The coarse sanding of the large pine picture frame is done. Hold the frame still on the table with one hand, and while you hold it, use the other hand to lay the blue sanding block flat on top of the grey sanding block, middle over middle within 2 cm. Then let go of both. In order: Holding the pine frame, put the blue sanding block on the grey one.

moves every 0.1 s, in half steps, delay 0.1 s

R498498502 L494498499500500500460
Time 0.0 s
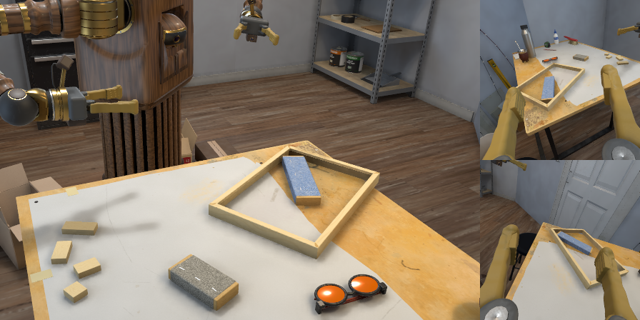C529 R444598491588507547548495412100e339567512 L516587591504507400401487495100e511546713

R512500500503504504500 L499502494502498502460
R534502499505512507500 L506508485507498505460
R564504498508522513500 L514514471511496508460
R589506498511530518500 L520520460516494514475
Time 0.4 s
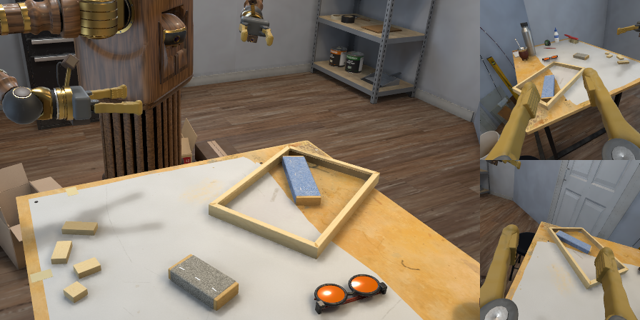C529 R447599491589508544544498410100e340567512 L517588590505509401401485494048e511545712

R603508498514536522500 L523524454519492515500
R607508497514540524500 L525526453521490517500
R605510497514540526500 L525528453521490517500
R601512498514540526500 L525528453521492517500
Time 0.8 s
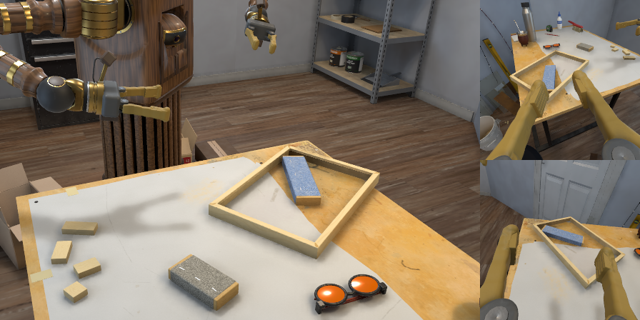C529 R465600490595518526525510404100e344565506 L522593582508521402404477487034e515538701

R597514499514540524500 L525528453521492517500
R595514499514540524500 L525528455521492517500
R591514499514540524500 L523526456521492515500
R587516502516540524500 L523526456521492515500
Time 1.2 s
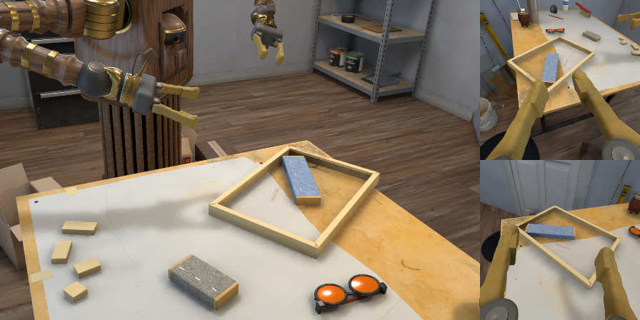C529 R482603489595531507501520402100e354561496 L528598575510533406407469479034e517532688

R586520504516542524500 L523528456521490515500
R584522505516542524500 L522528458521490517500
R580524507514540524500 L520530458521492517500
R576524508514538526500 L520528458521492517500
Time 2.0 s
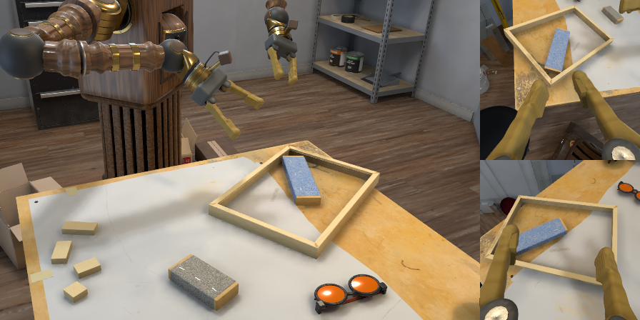C529 R511610491577558474450529418100e393571476 L537608560509557418417459462034e518528666

R563522516514538524500e672558513 L516532461521492515500
R562522518514538524500 L514532463521492515500
R558524523514538526500 L515532465521492515500e520564446
R557522525514540524500 L515534465521490517500e520570448
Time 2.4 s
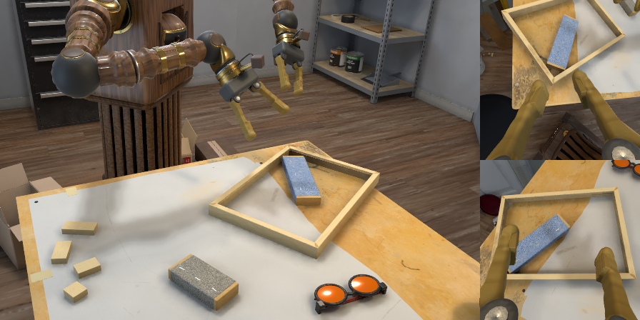C529 R522614494560571464430527434100e418579476 L541614554506568427423456453034e518531656

R555522528514540524500 L513534468521490517500e520576448
R553524528514540524500 L511536468521492515500e518580448
R549528530514538524500 L507536470521492515500e514582449
R548530533514538524500 L508540472521492515500e509584442
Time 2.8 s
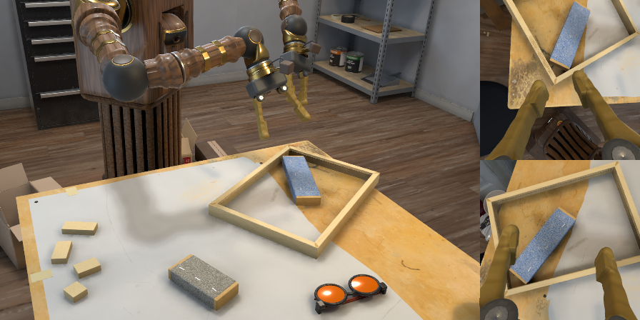C529 R532618498540582459413520455100e440583483 L544621548503577436430455444034e520537648

R544534533514538524500 L506540475521492517500
R540538534514538524500 L502542475521492517500
R529540532514536522500 L497538480519492515500
R517542528511532520500 L493536485516492512500e494578448
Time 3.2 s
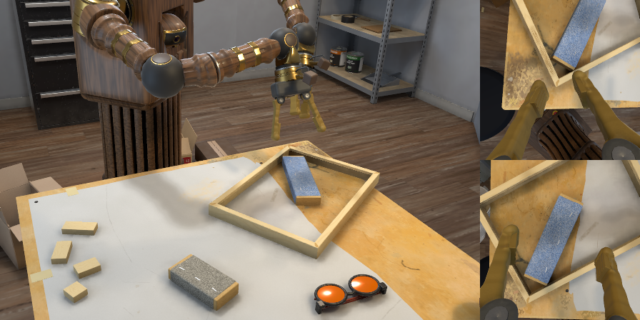C529 R540625503518590460403509477100e458584494 L546628543497584446438456435034e520546639

R505536521508524515500 L492528491513494508500e495574458
R496530515508518511500 L493520497509496507500e496564464
R493518509 L494512501507498503500e495550470
R493508505502506502500 L494504501502498502500
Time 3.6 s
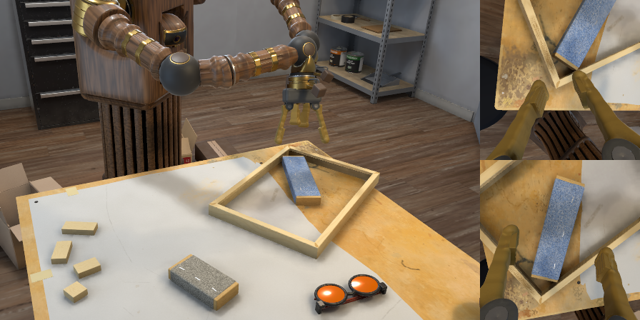C529 R542631507503593464400500492100e466586502 L545633541493588453443458430034e519553633

hold
hold
hold
hold
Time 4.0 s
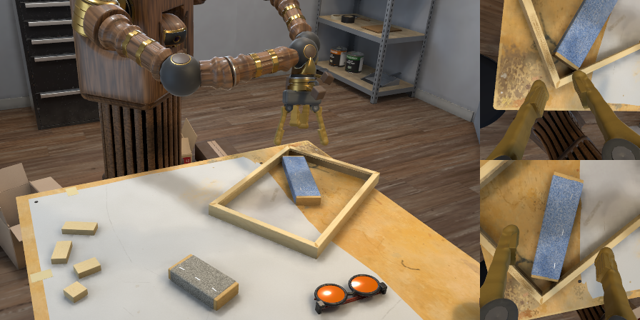C529 R542632507502593464400500494100e467586502 L545634541493588453444458429034e519554632

hold
L494496503
R494496501 L492494503
hold
L494496503
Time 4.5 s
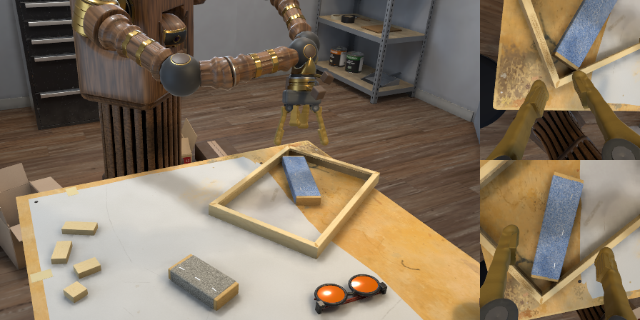C529 R542632507502593464400500493100e467586502 L545634541493588453444458429034e519554633

R496498503
hold
hold
R499520496 L498514498
R503544491 L499534492
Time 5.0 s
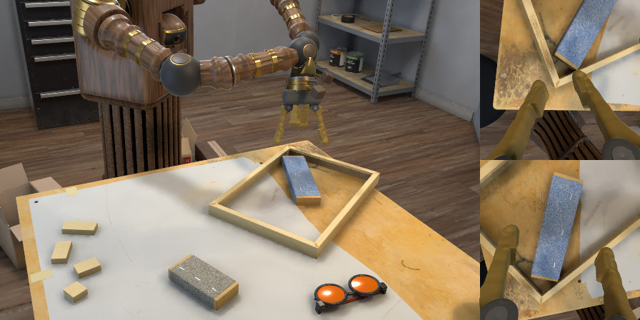C529 R542632507503593464400500493100e466586502 L545634541493588453444458429034e519554633

R504574485 L500560486
R501590482 L497572482
R497586484 L495568485500500498500
R496570488 L492556489
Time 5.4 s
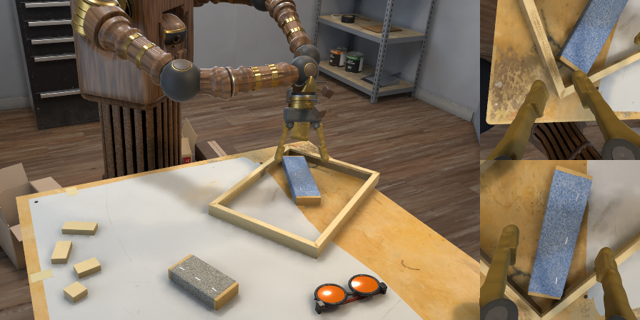C529 R543644504502593464400500494100e466590504 L546644538493588453444458429034e518562629

R497548492 L493536495
R495530497 L492524499
R496516499
R496506501502500500500 L492502503
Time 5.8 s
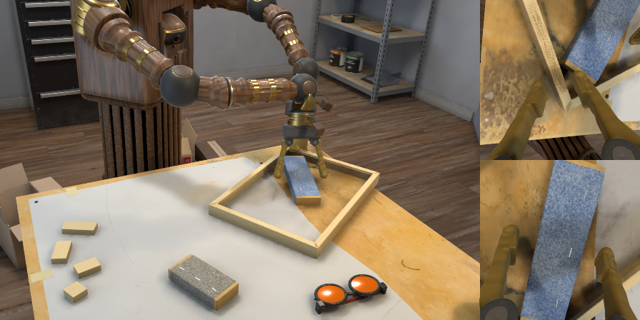C529 R543653503502593464400500493100e466594505 L546651537493588453443458429034e516569626

hold
hold
R494496503500500500500
hold
L492496503500500498478
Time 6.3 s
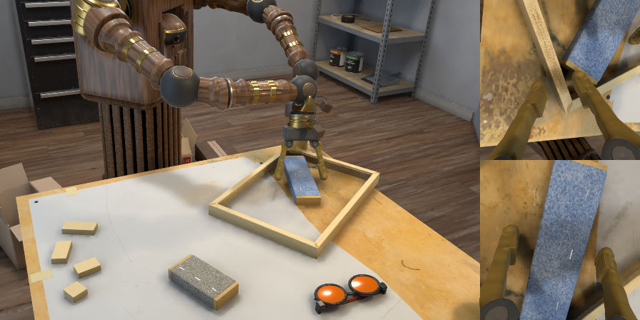C529 R543653502502593465400500493100e466594505 L546651536493588453443458429034e516570626

hold
hold
hold
L495494505
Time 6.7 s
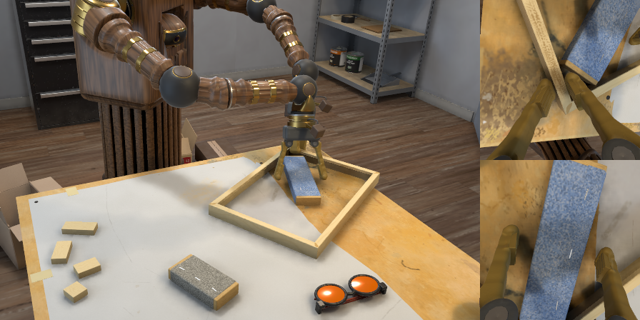C529 R543653503502593464400500493100e466594505 L545652536493588453443458429016e516570625

hold
hold
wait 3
R496498501500500500460
R496498501500500500460
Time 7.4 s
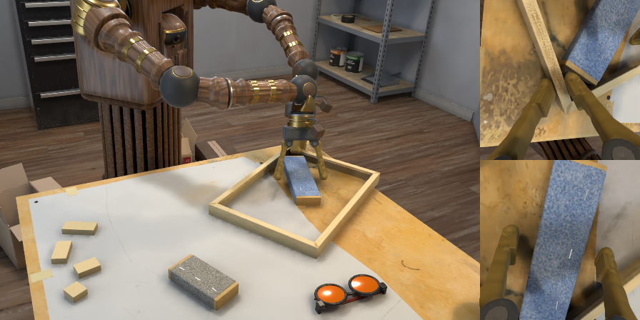C529 R543653502502593464400500493100e466594505 L546651536494588453443458429015e516570625

R496498501500500500460
R494498503500500500460
R494496503500500500460
R494496503500500500490
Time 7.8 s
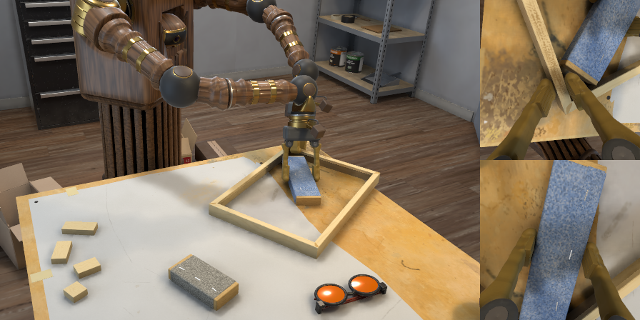C529 R543653502502593464400500493059e466594505 L546651536494588453443458429015e516570625

R494496503500500500490
R494496503500500500490
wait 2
R496488501
R497474494
R496450486
R496428474500498500500
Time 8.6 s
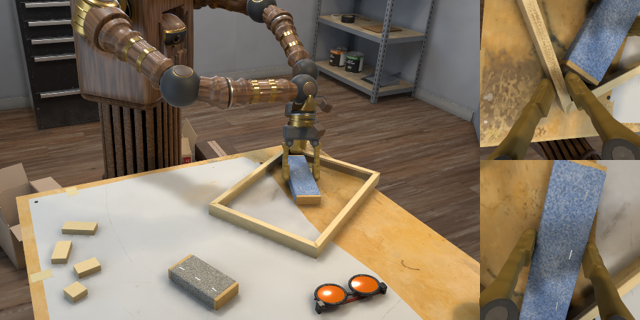C529 R543652502502593464400499493059e466593505 L546651536494588453443458429015e516570625

R489408459500492500500e507466493
R483398442500482500500
R465406423500474500500
R449426407500470500500
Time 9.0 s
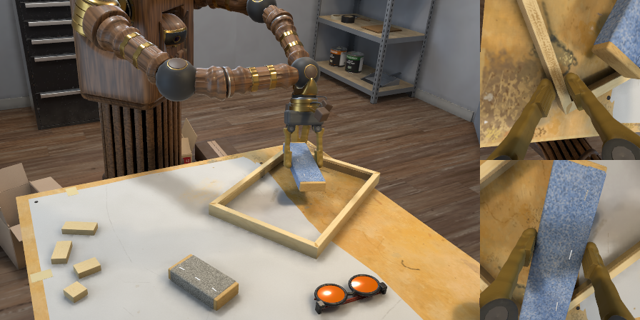C529 R542639496503593464401499489059e463588500 L546651536494588453443458429015e516570625

R432452395500468500500
R423472389500468500500
R419486387500468500500
R417492388500468500500e425496460
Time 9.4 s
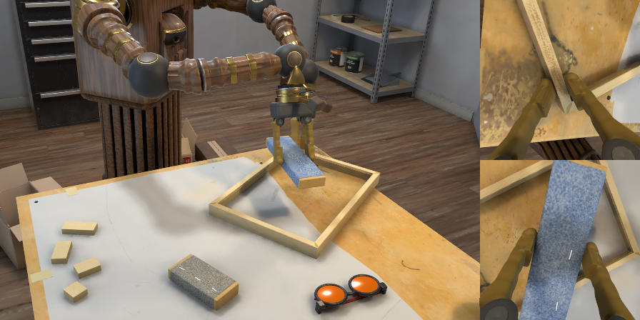C529 R533629479510593465404500471059e450582487 L546651536494588453443458429015e516570625

R415496390500468500500e422498466
R415496388500468500500e429496473
R418498394500470500500e438492480
R426496403500472500500e451496488
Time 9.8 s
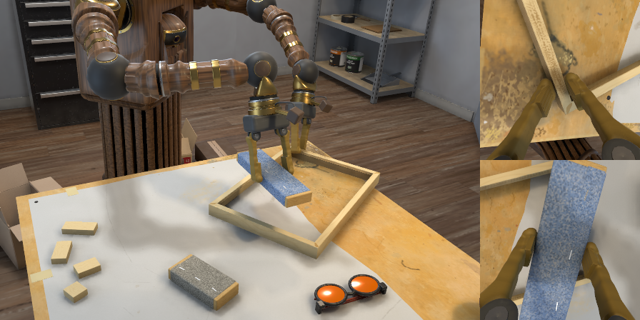C529 R520628459517593468412500453059e432581479 L546652536494588453443458429015e516570625

R436498419500476498500e468498493
R449496435500482498500
R463498457500488500500
R478496477
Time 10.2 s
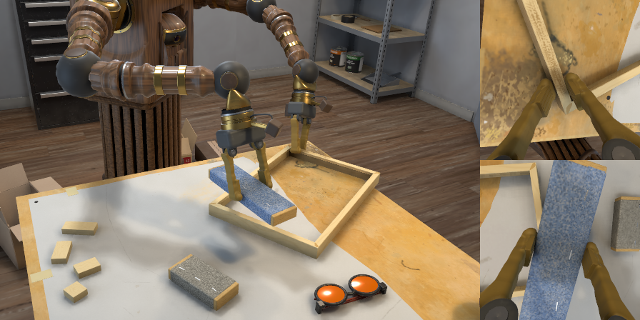C529 R509628444522593471420500440059e419579476 L546651536494588453443458429015e516570625

hold
hold
hold
R487498482500494498500
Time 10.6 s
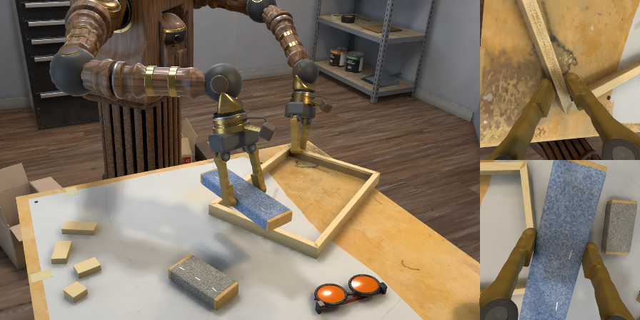C529 R506628441522593472422500438059e417578475 L546651536494588453443458429015e516570625

R473498460500490498500
R456502430500486500500
R447506413500482500500
R442512404500480500500
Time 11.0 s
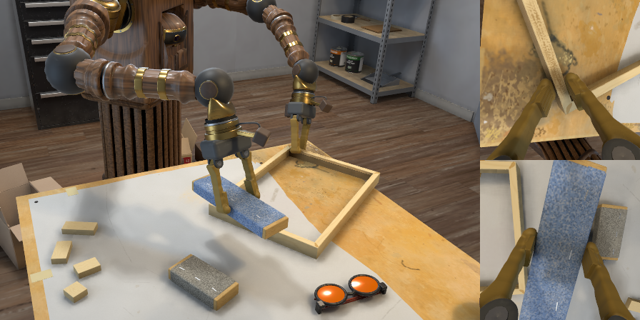C529 R502629433524594474425500433059e415577475 L546651536494588453443458429015e516570625

R440520404500480498500
R441534408498484498500
R444548418498486498500
R458558440
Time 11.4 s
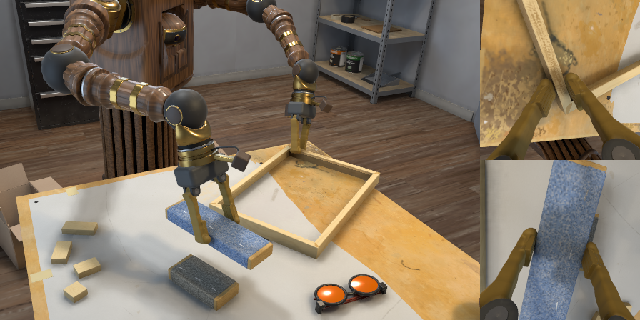C529 R493633416527593477433501425059e414577475 L546651536494588453443458429015e516570625

R472562464
R483554484
R489544498
R492528503
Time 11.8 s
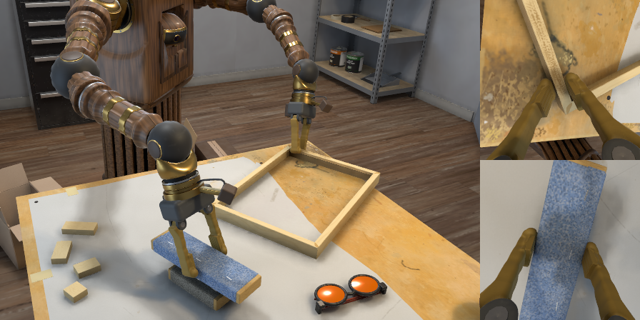C529 R489643409528593477436500423059e417580476 L546651536494588453443458429015e516570625

R495518507500500500500
hold
hold
R495500507
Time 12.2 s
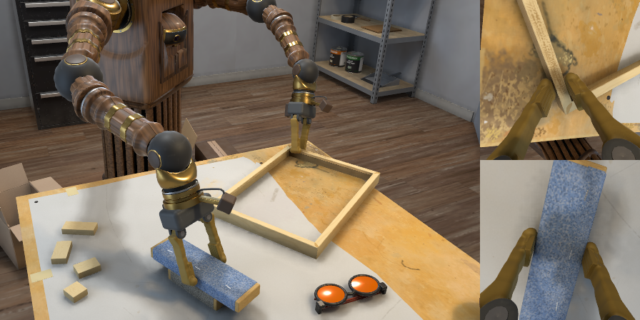C529 R489647409527593477436500423059e419582476 L546651536494588453443458429015e516570625

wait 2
R495500507500500500540
R495500507500500500540
R495500507500500500540
R495498505
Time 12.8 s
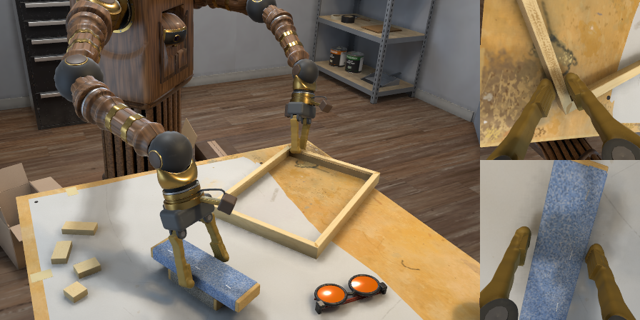C529 R489647409527593477436500423084e419582476 L546652536494588453443458429015e516570625

hold
hold
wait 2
R493486507
R491468509
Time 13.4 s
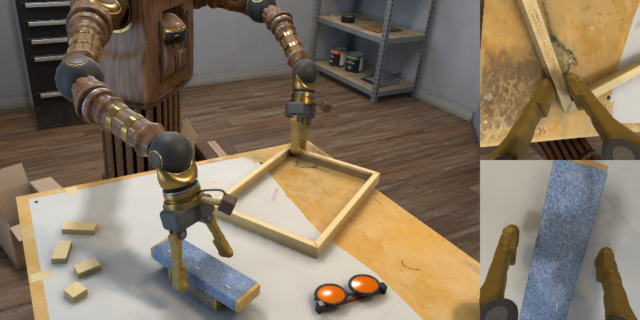C529 R489647409527594477436500423100e419582476 L546651536494588453443458429015e516570625

R486440512e506492501
R482414517
R477394518
R475384520
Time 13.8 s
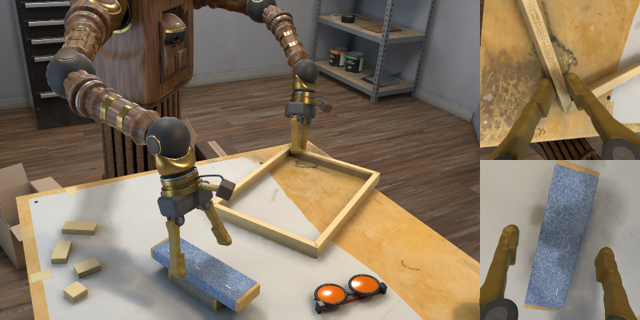C529 R488639410527593477436500423100e414580475 L546652536494588453443458429015e516570625

R473392521
R475408518
R480436513
R489464510
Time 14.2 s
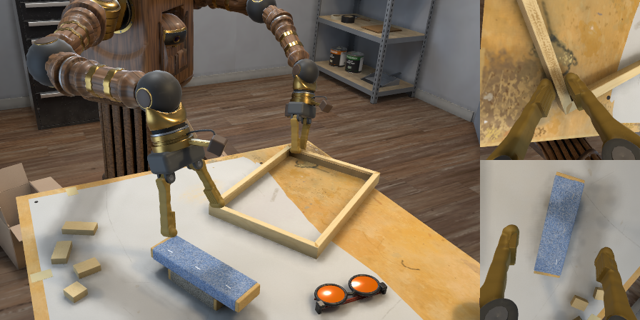C529 R484621413527593477436499423100e407573474 L546651536494588453443458429015e516570625

hold
hold
hold
hold
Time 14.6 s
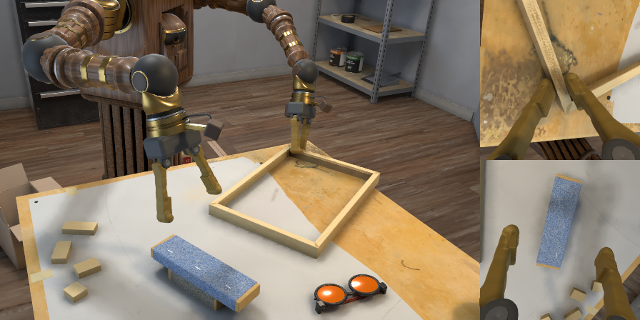C529 R483617414527593477436500423100e406572474 L546651536494588453443458429015e516570625

L493496505500500500520
hold
hold
hold
hold
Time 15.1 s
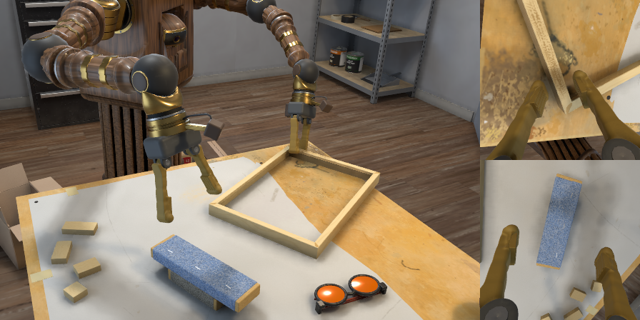C529 R483617414527593477436500423100e406572474 L546652536493588453443458429035e516570625

hold
L493492505
L493476509
L496454515
L498424525
